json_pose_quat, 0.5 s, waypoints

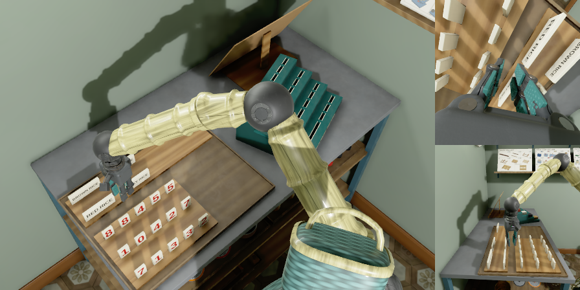R 759 160 103, 0 0 -100, 92 40 0, 24. Base. Camera -47 293 1337, 52 -31 -80, -52 -85 0
{"arm": {"position": [0.759, 0.160, 0.103], "rotation": [0.001, -0.549, -0.836, 0.000], "gripper": 0.024}, "base": [0.000, 0.000, 0.000]}

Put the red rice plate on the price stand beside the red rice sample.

{"arm": {"position": [0.780, 0.244, 0.092], "rotation": [-0.001, -0.631, -0.776, -0.002]}}
